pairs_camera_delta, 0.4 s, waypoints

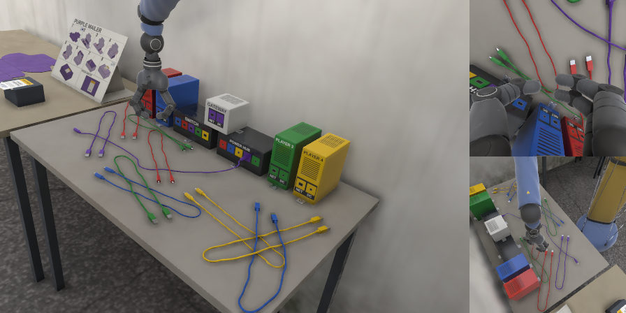R -291 -140 1365, -8 89 45, -98 -15 13, 22, tips 0 -23 159, 15 21 160, -15 21 160. Base. Camera 673, 11 -86 -50

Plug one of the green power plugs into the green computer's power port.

position x=+58 y=+52 z=+35 rotation rx=-2.6 ry=+25.1 rz=+11.8 grip=+1 thumb thumb_x=+0 thumb_y=+0 thumb_z=+0 index index_x=+0 index_y=+0 index_z=+0 middle middle_x=+0 middle_y=+0 middle_z=+0 | base forward=+0 left=+0 turn_left=+0.0
